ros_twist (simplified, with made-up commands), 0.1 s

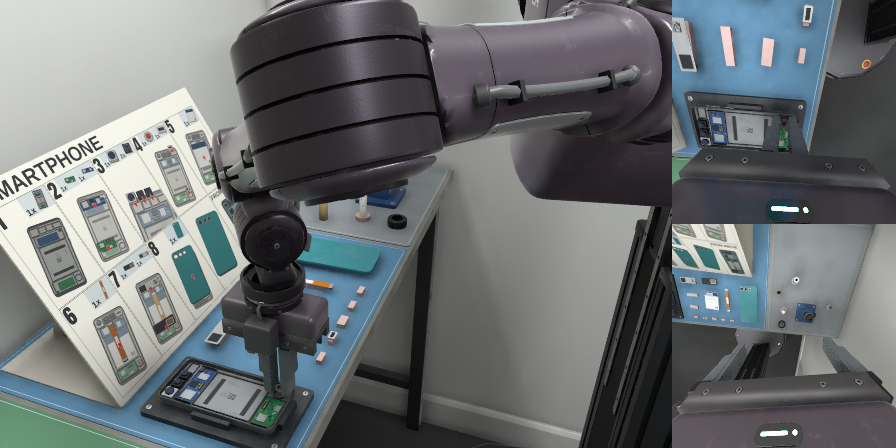R 364 -276 379, 0 0 -100, 0 -100 0, 110. L 393 211 38, 0 0 -100, -98 20 0, 11. Base. Camera 234 730 548, 15 -86 -48, -99 -17 -1

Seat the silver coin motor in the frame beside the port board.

right_twist: {linear: {x: 0.001, y: -0.003, z: -0.001}, angular: {x: 0.00, y: 0.00, z: 0.00}}
right_gripper: {position: 0.110}
left_twist: {linear: {x: -0.002, y: 0.003, z: -0.015}, angular: {x: -0.08, y: 0.00, z: 0.00}}
left_gripper: {position: 0.018}
cmd_vel: {linear: {x: 0.000, y: 0.000}, angular: {z: 0.00}}
